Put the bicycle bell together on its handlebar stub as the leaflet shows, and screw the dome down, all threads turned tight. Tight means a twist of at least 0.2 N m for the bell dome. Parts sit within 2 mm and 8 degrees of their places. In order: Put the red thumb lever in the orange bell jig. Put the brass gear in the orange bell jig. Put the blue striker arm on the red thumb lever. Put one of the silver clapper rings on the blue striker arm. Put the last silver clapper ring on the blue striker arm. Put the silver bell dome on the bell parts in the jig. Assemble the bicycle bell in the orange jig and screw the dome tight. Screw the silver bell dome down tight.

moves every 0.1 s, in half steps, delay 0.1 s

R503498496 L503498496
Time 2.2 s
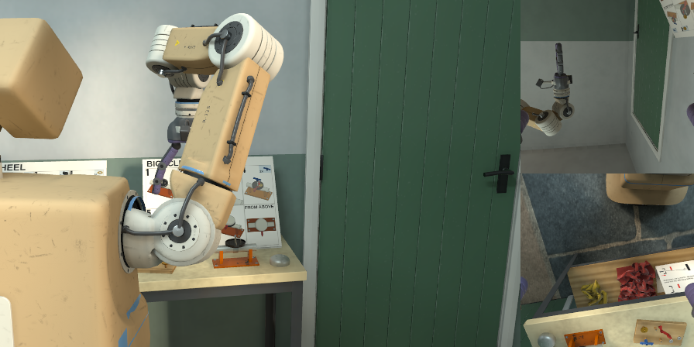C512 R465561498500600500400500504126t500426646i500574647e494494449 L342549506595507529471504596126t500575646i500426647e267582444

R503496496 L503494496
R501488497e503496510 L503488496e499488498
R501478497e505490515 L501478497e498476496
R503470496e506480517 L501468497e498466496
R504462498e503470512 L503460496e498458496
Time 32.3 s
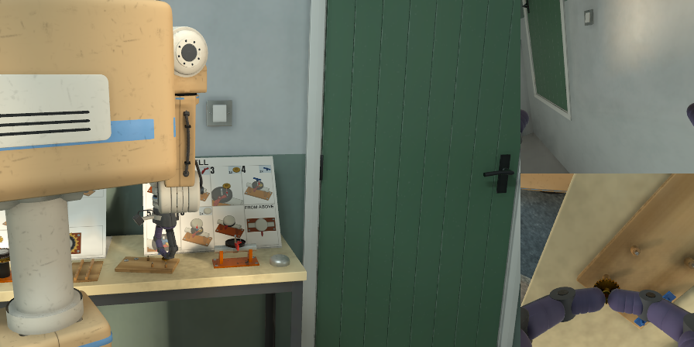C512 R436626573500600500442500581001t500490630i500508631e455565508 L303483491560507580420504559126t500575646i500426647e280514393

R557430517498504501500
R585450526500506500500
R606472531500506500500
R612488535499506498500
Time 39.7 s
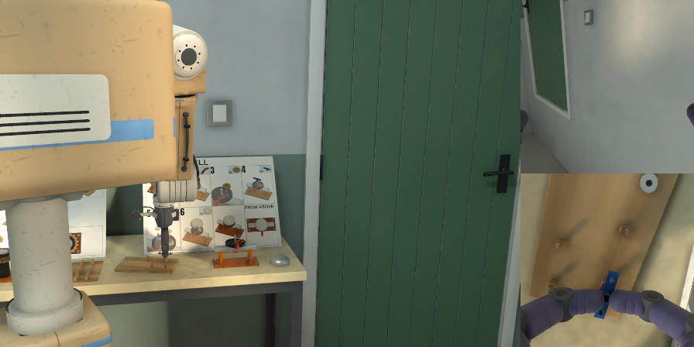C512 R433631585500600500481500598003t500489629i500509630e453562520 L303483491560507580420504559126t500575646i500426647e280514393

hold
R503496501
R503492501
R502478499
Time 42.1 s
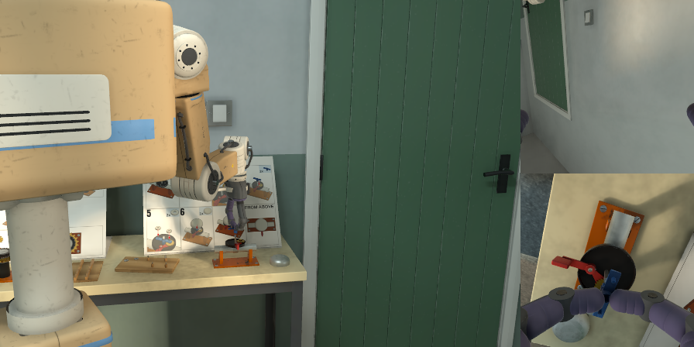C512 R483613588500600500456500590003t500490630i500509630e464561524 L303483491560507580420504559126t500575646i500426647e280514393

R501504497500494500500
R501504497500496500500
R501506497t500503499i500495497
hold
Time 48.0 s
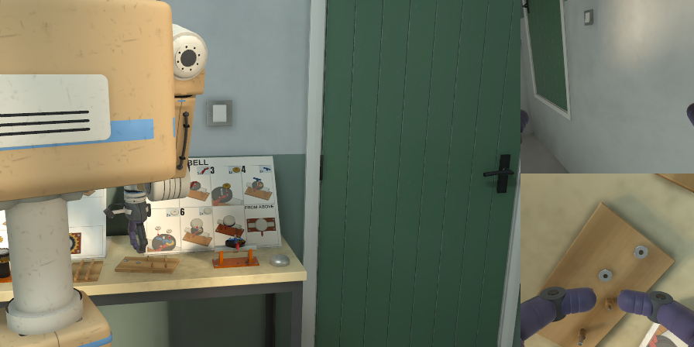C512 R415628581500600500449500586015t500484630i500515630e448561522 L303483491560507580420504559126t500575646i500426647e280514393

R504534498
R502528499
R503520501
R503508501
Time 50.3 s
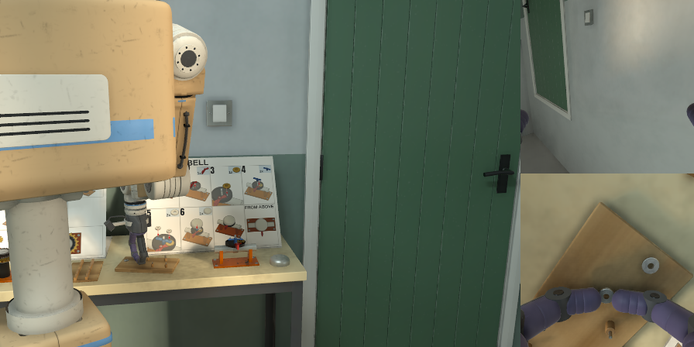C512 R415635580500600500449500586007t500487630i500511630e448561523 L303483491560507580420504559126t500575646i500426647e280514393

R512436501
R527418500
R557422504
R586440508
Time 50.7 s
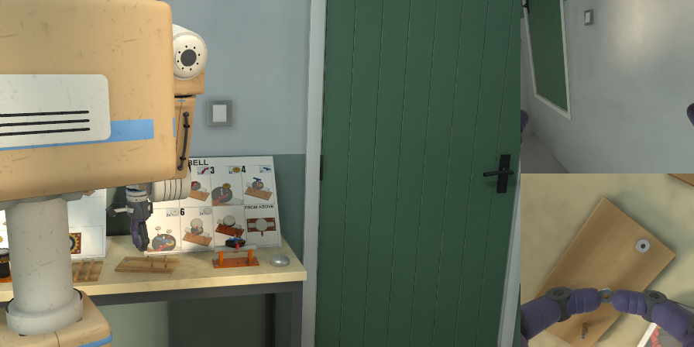C512 R418621581500600501449499586007t500487630i500511630e450562519 L303483491560507580420504560126t500575646i500426647e280514393

R604464510
R613482510
R615494509
R615498509
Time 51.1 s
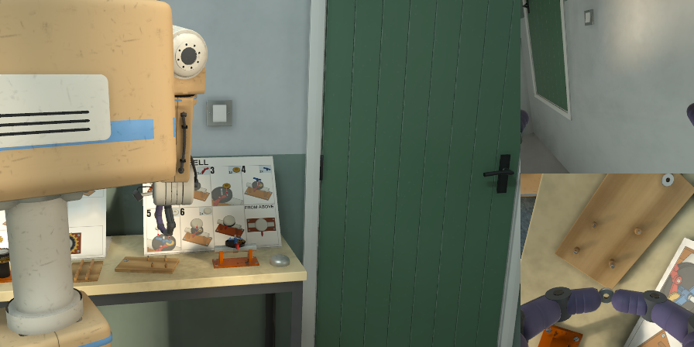C512 R439615583499600501449499586007t500487630i500511630e454563517 L303483491560507580420504560126t500575646i500426647e280514393

R620498509
R621498511
R616500511
R603500511
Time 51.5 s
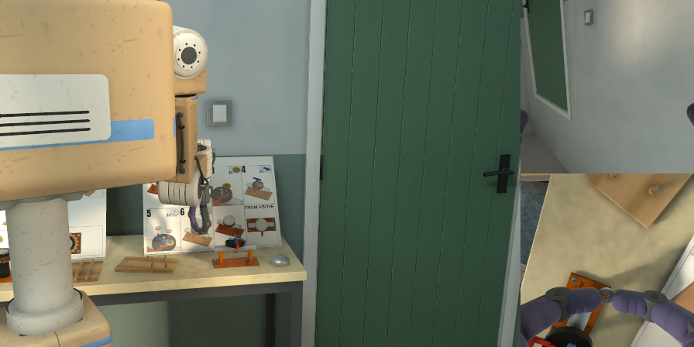C512 R463615586499600500449499586007t500487630i500511630e459563519 L303483491560507580420504559126t500575646i500426647e280514393

R586504508
R560508505
R532506502
hold
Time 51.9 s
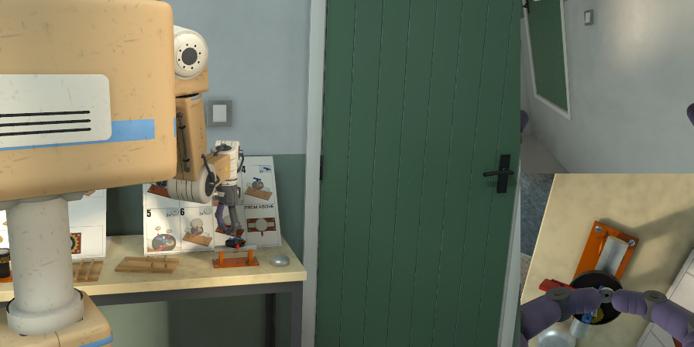C512 R478616587499600500449500586007t500487630i500511630e463562522 L303483491560507580420504559126t500575646i500426647e280514393

hold
hold
R501504497
R501510497
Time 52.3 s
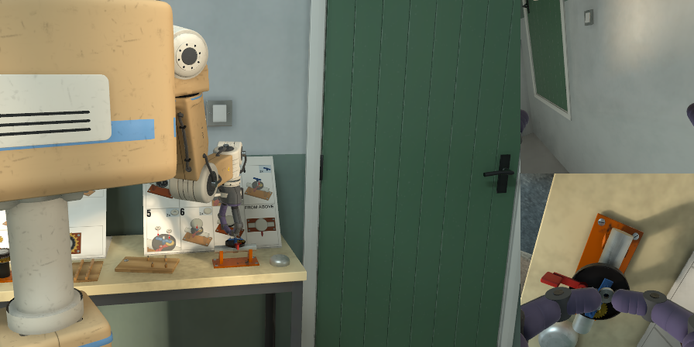C512 R479616587500600500449500586007t500487630i500511630e463562522 L303483491560507580420504559126t500575646i500426647e280514393

R502512499
R502508499
R502504499
hold
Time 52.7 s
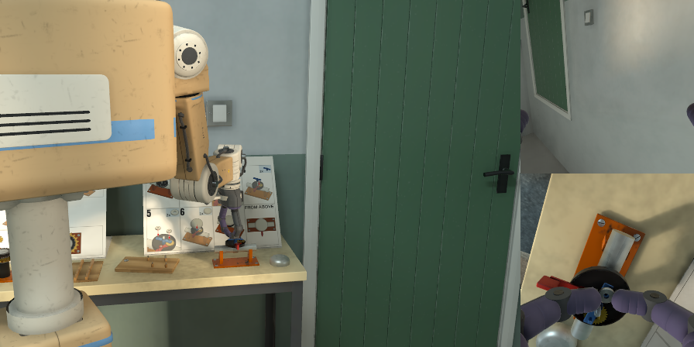C512 R479619587500600500449500586007t500487630i500511630e464562522 L303483491560507580420504559126t500575646i500426647e280514393

hold
hold
R503500496
R503504496t500506497i500492496
Rt500502499i500497499
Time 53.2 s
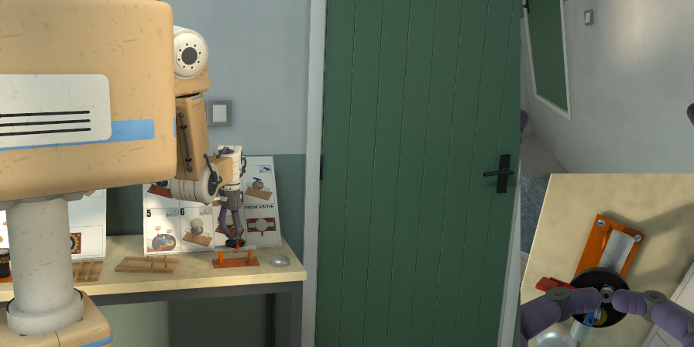C512 R479619587500600500449500586007t500487630i500511630e464562521 L303483491560507580420504559126t500575646i500426647e280514393

Rt500499500i500501500
Rt500496500i500503500
Ri500504500
hold
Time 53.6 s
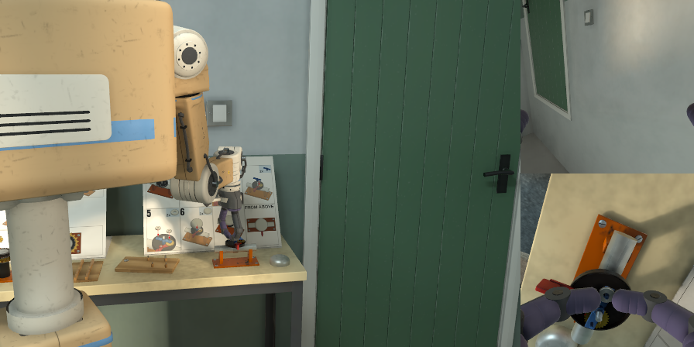C512 R479620587500600500449500586011t500485630i500512630e464562521 L303483491560507580420504559126t500575646i500426647e280514393

hold
Ri500501500
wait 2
R501482497
R492466497
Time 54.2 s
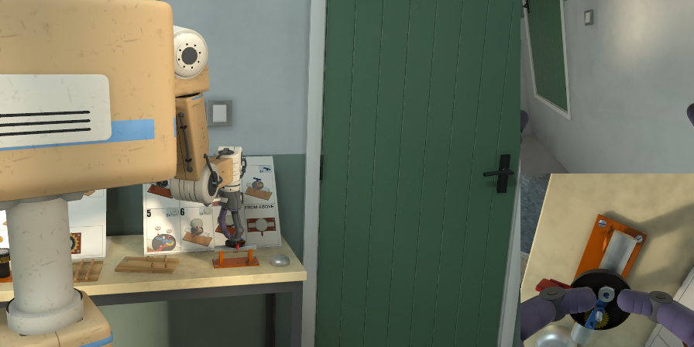C512 R479619587500600500449500586015t500483630i500515631e463562521 L303483491560507580420504559126t500575646i500426647e280514393

R463464498
R430474498
R405486497
R398494496
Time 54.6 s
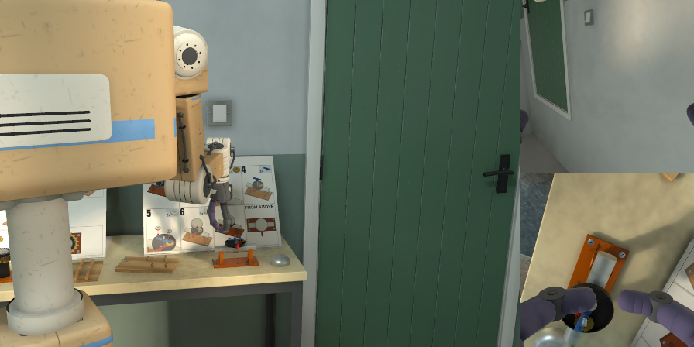C512 R466613587501600500449500586015t500483630i500515631e459563520 L303483491560507580420504559126t500575646i500426647e280514393

R394498495
R394498495
R394500495
R394500497
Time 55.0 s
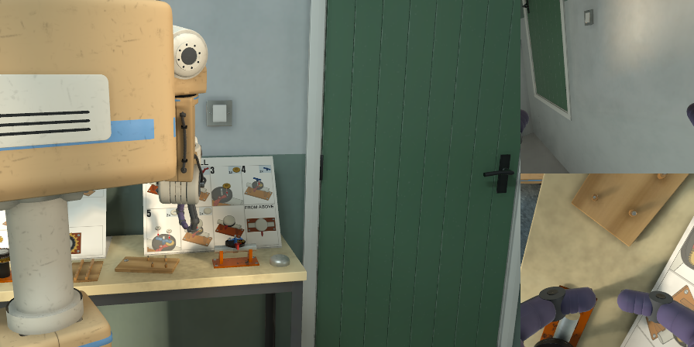C512 R444613586501600500449500586015t500483630i500515631e455563519 L303483491560507580420504559126t500575646i500426647e280514393

R392498496
R394498497
R394504497
R398514496
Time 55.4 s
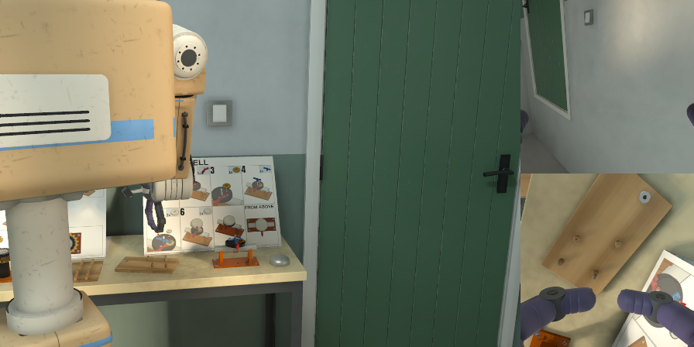C512 R421614585501600500449500586015t500483630i500515631e448561523 L303483491560507580420504559126t500575646i500426647e280514393

R414534497
R430550498
R460554499
R483546497
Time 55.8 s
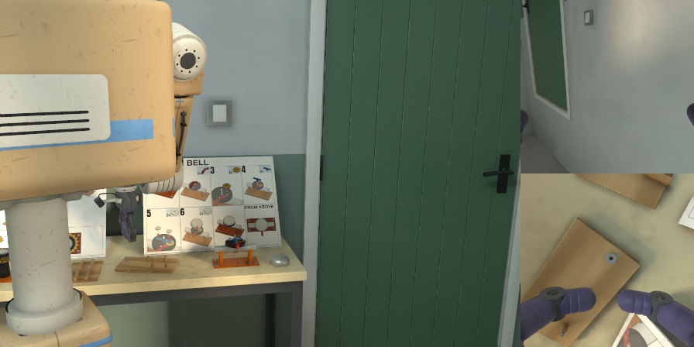C512 R406623584501600500449501586015t500483630i500515631e442558528 L303483491560507580420504559126t500575646i500426647e280514393

R497528499
hold
hold
hold
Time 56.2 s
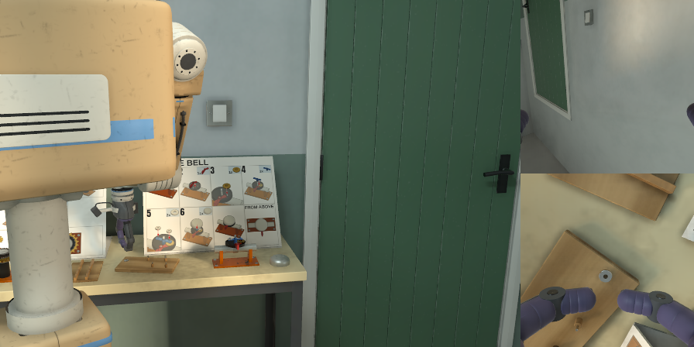C512 R405627584500600500449500586015t500483630i500515631e442557528 L303483491560507580420504559126t500575646i500426647e280514393

R504508498
R504520498
R504530500
R504534500
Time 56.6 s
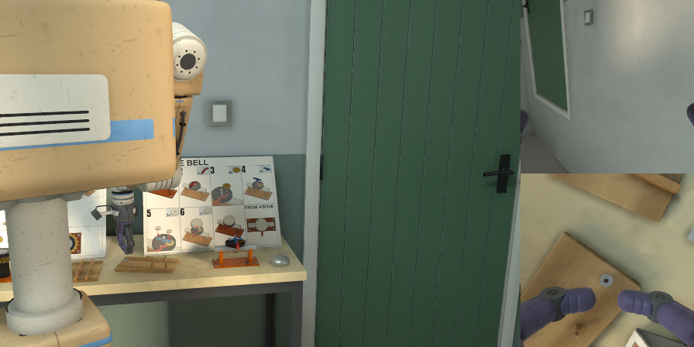C512 R405631584500600500449500586015t500483630i500515631e442557529 L303483491560507580420504559126t500575646i500426647e280514393

R504528498
R502518499
R502510499
hold
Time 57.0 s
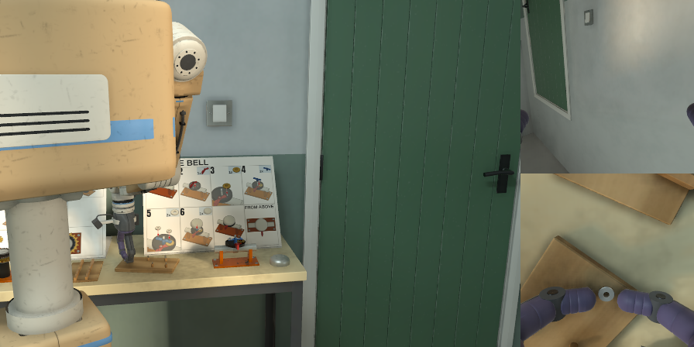C512 R405636584500600500449500586015t500483630i500515631e441556530 L303483491560507580420504559126t500575646i500426647e280514393

hold
Rt500505500i500495500
hold
Rt500505500i500495500
Rt500504500i500495500
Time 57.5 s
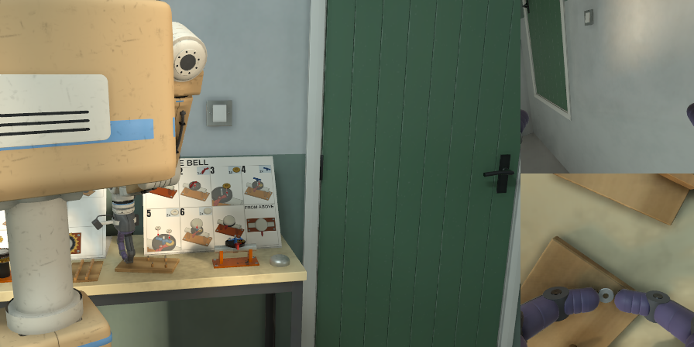C512 R405636584500600500449500586007t500488630i500512631e441556530 L303483491560507580420504559126t500575646i500426647e280514393

R504498498t500500499i500498499
Rt500502498i500495497
hold
Rt500504498i500493497
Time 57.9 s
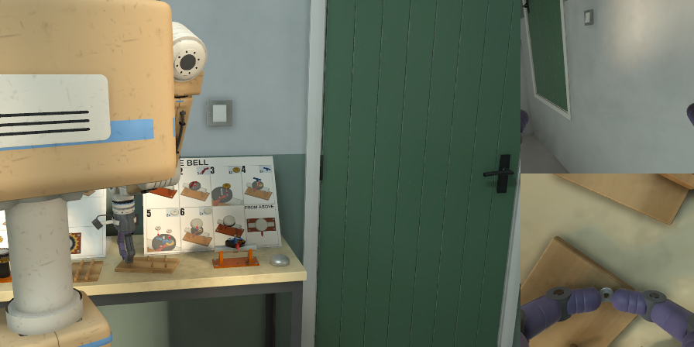C512 R405636584500600500449500586007t500487630i500511631e441556530 L303483491560507580420504559126t500575646i500426647e280514393

Rt500505498
Rt500505497i500492496
Rt500506497i500491495
hold
R502496499t500507496i500489494
R502490499
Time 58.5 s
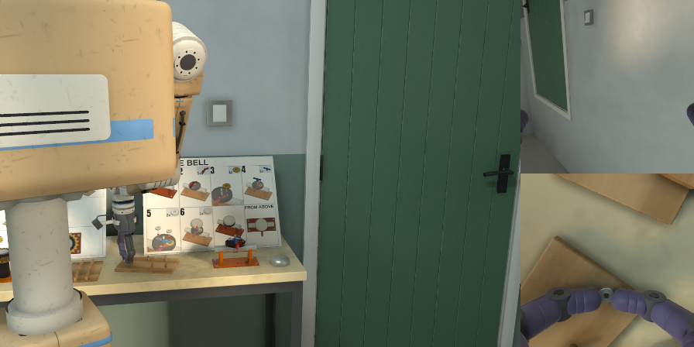C512 R405636584500600500449500586007t500488630i500511631e441556530 L303483491560507580420504559126t500575646i500426647e280514393

R502478499i500488493
R504464498
R511442499
R522424500
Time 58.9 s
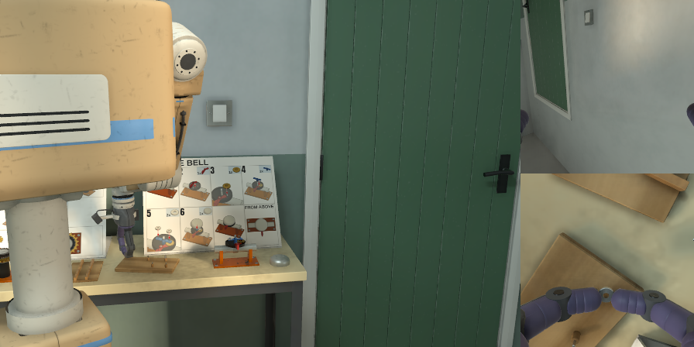C512 R406629584500600501449500586006t500488630i500510631e442558528 L303483491560507580420504560126t500575646i500426647e280514393

R549422501
R574436502
R597458503
R606478503
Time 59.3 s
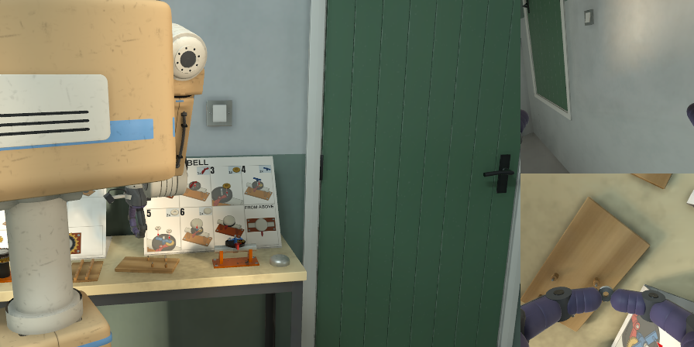C512 R419616585500600501449499586006t500488630i500510631e448561523 L303483491560507580420504560126t500575646i500426647e280514393

R611490505
R613496504
R613498504
R609498505
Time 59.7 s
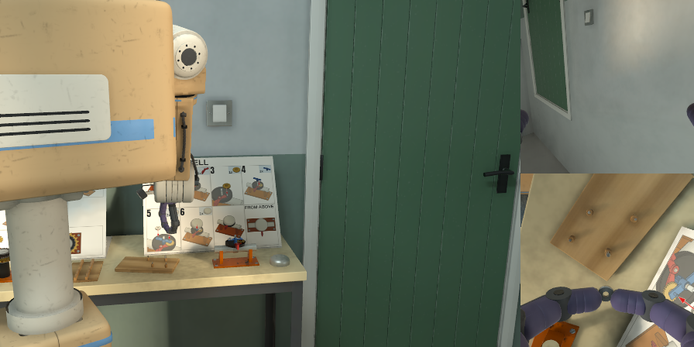C512 R441615586499600500449499586006t500488630i500510631e454563519 L303483491560507580420504560126t500575646i500426647e280514393

R613500504
R611500505
R613498504
R610498503
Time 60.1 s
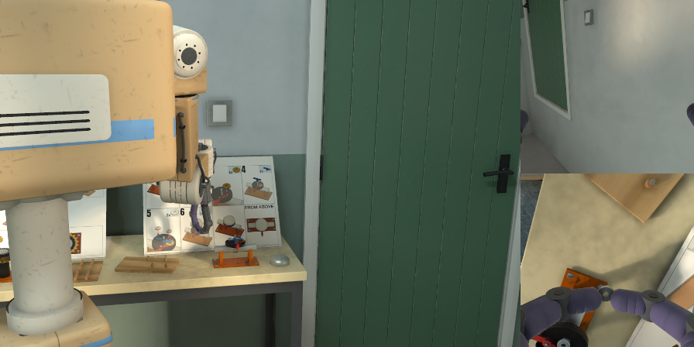C512 R463615587499600500449499586006t500488630i500510631e458563520 L303483491560507580420504559126t500575646i500426647e280514393

R606498503
R595500503
R579504502
R555506500
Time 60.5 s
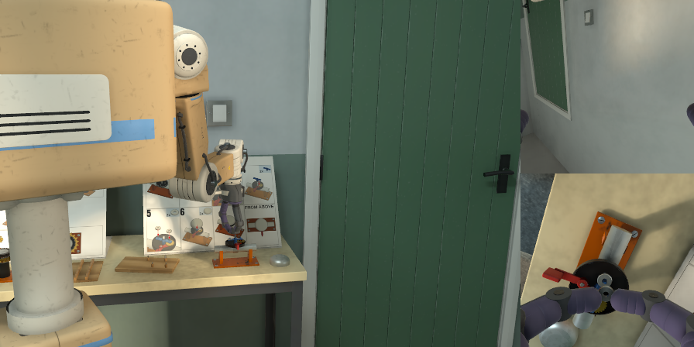C512 R483615588499600500449499586006t500488630i500510631e464561524 L303483491560507580420504559126t500575646i500426647e280514393

R527504500t500508495
R511500499
hold
hold
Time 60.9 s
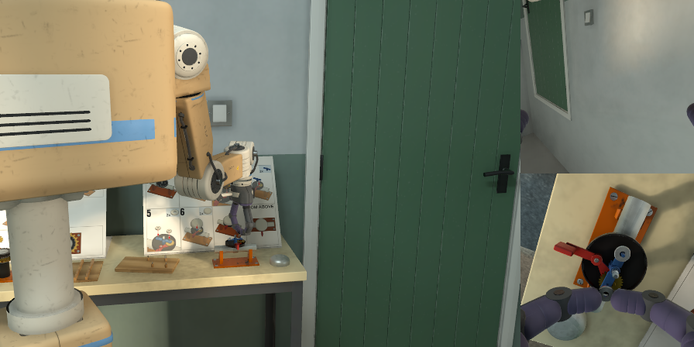C512 R486616588500600500449500586006t500488630i500510631e466561524 L303483491560507580420504559126t500575646i500426647e280514393

R500506500
R500512500
R502514499
R502508499
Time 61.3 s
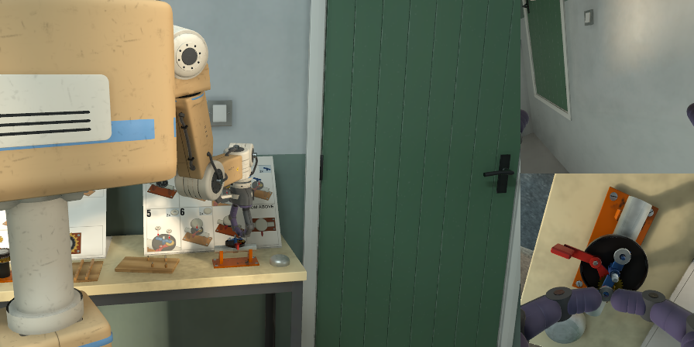C512 R486618588500600500449500586006t500488630i500510631e466561524 L303483491560507580420504559126t500575646i500426647e280514393

R502502499
hold
hold
hold
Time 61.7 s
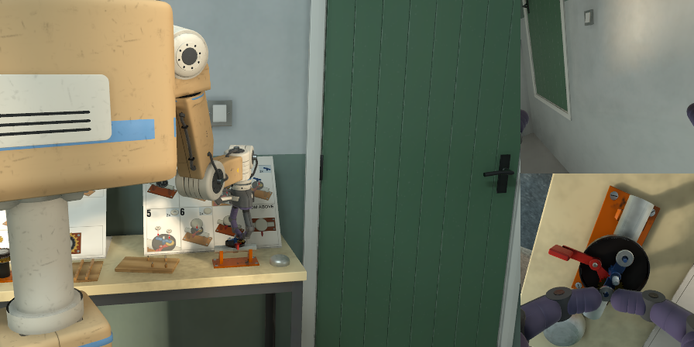C512 R486619588500600500449500586006t500488630i500510631e466561524 L303483491560507580420504559126t500575646i500426647e280514393

hold
hold
R500502500
R501504502t500506496i500491495
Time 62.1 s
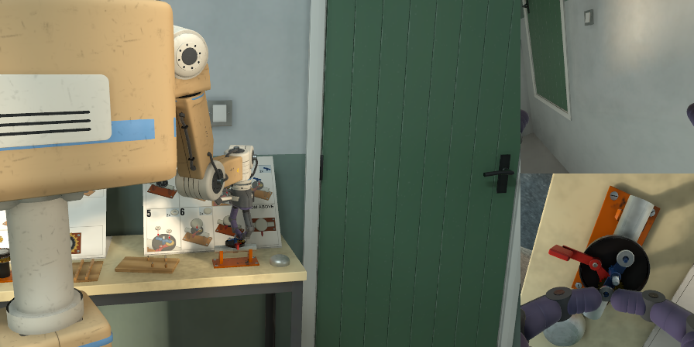C512 R486619588500600500449500586006t500488630i500510631e466561524 L303483491560507580420504559126t500575646i500426647e280514393

Rt500502499i500497499
R503500501t500499500i500501500
Rt500497500i500503500
Rt500495500i500505500
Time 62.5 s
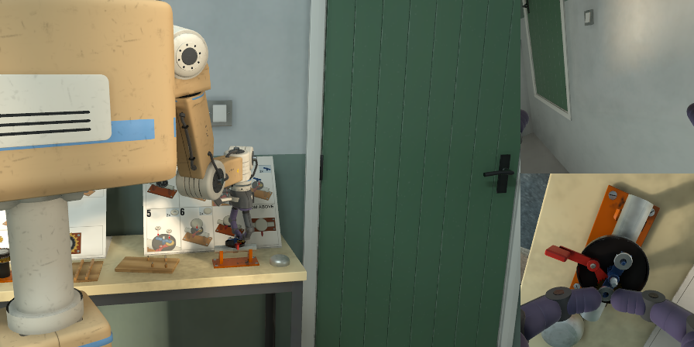C512 R486620589500600500449500586008t500487630i500511631e467561524 L303483491560507580420504559126t500575646i500426647e280514393

Rt500497500
hold
hold
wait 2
R504480498t500490501i500511500
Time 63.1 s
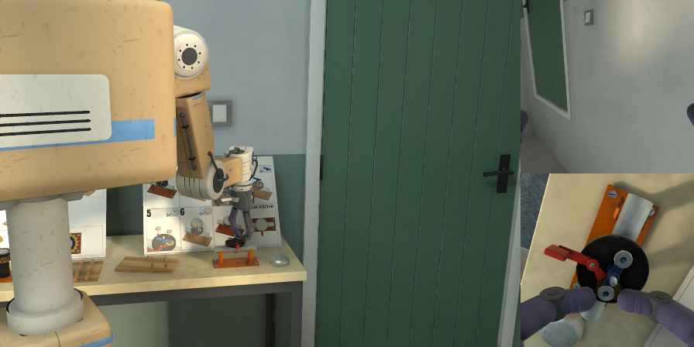C512 R486620589500600500449500586015t500483630i500515631e467561524 L303483491560507580420504559126t500575646i500426647e280514393

R510466497t500482504i500523508
R539464499500502500500t500477512i500533516
R571474499t500471514i500533514
R595490499498504501500t500476510i500522507
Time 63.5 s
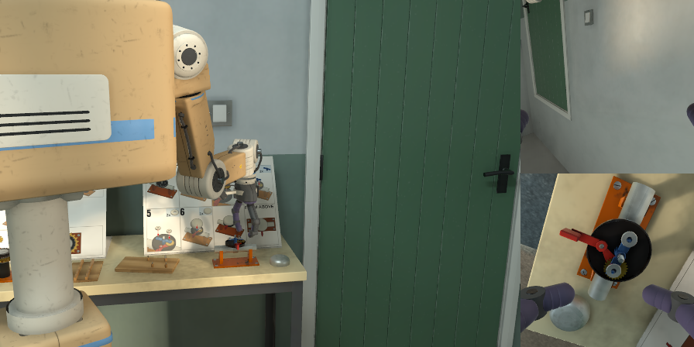C512 R494614589500600500450500586074t500457642i500548645e469560526 L303483491560507580420504559126t500575646i500426647e280514393

R605504496498504501500t500485504
R592526498500504500500
R577546499501504497500t500497500
R546552498
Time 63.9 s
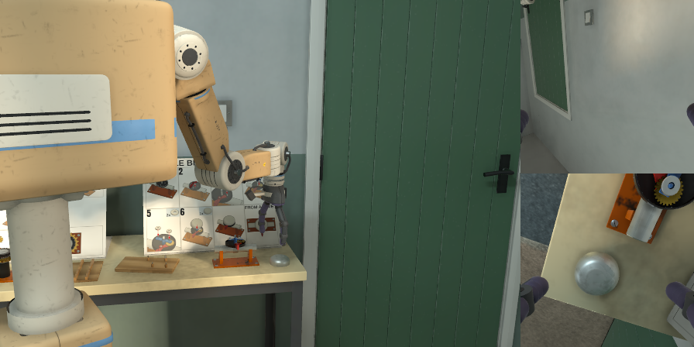C512 R512619589499600500452500588098t500442646i500557647e479555531 L303483491560507580420504559126t500575646i500426647e280514393

R522546496
R505526497
hold
hold
